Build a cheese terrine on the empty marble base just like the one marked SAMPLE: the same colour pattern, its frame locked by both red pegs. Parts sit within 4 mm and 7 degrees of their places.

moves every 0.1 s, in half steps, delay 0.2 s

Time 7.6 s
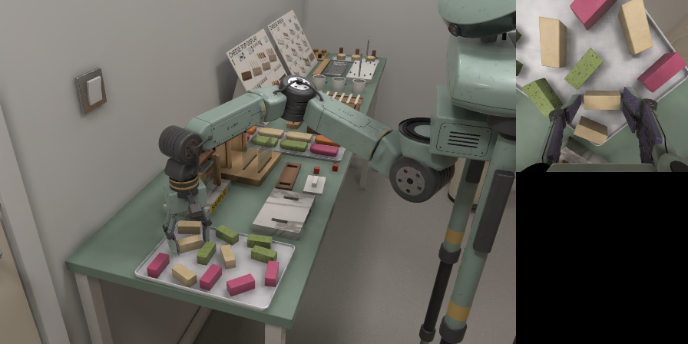C529 R458665469500600499409500458069e522602533

hold
hold
hold
R500496500
R500480500
R505462503500502500500
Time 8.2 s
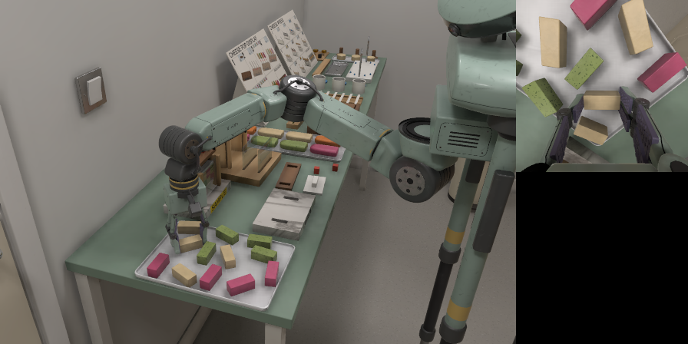C529 R458665469500600500409500458055e522602533

R528454520500510500500
R555456537500520500500
R575472554500526500500
R588490560501530498500e571504569
R593500563501534498500e576518572
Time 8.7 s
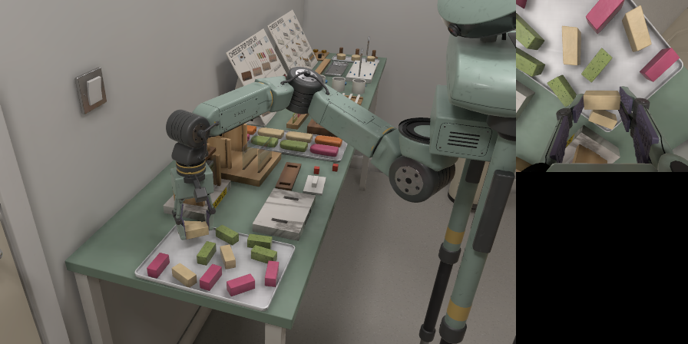C529 R466655474499600499405499468055e531595541

R592502565501534498500
R594502566499534497500
R595502564499534497500
R593504563499532497500
R591508562501532498500
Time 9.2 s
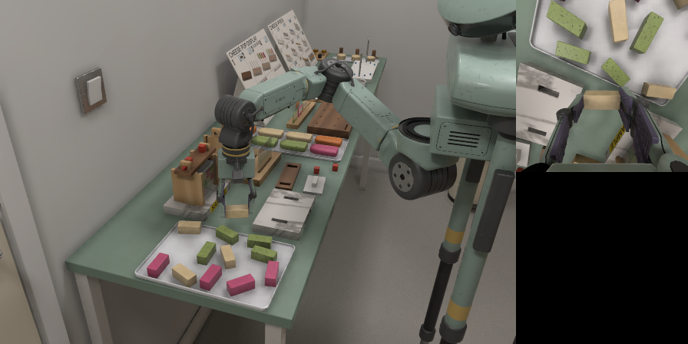C529 R490655491499600500400499498055e556596558

R591512562501534498500
R589512561499532497500
R571510549499524497500
R548506533501518498500
R523504517
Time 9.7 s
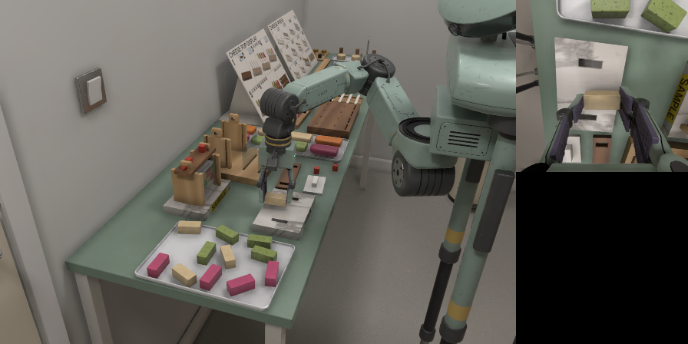C529 R512657506499600500403499524055e581597565

hold
hold
R500500500
hold
hold
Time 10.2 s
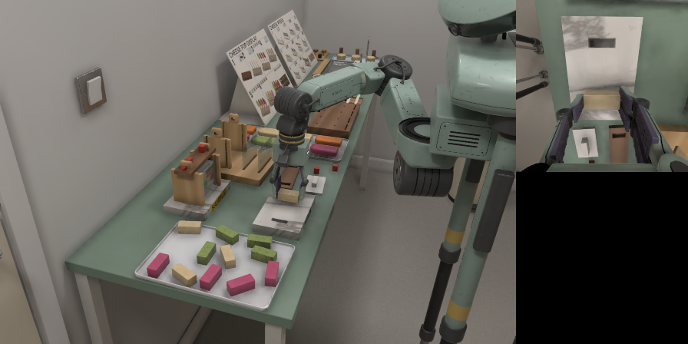C529 R518658511500600501405499532055e590598566

hold
R503506504498500499500
R503512506
R502510505
R500506500
hold
R500502500
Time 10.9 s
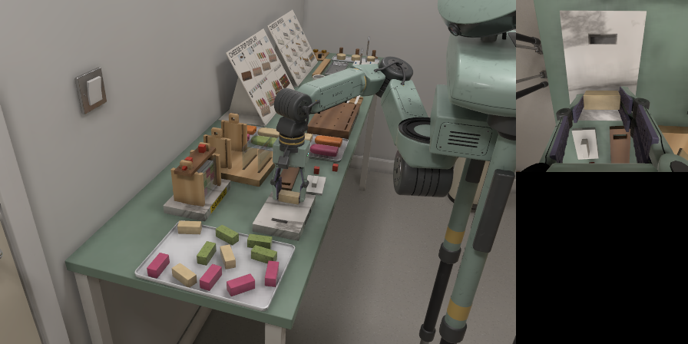C529 R519660512500600500405500532055e591599566

hold
hold
R500502500500500500514
hold
hold
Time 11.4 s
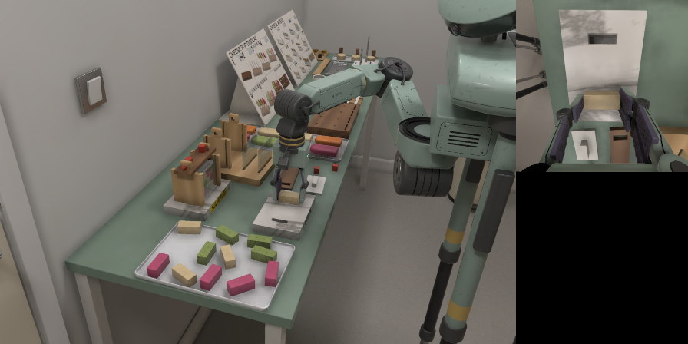C529 R519660511500600500405500532055e591600566

hold
R500496500
R498482499
R493468492500506500500
R469466469500528500500
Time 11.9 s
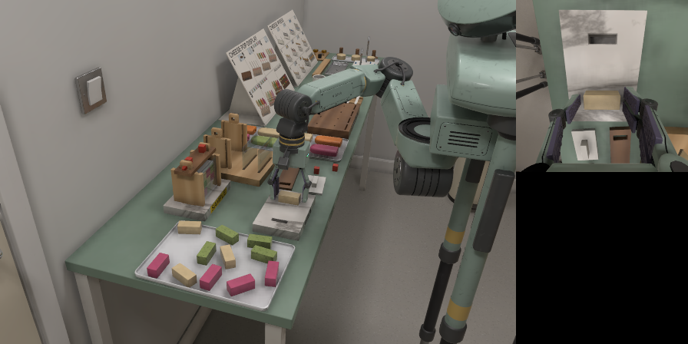C529 R519659511500600500405500532069e591599566

R444476444500550500500e410476484
R430486429500562500500e383498483
R429492426500564500500e383500476
R428498428500566500500e388498467
R427504425499566502500e392502460
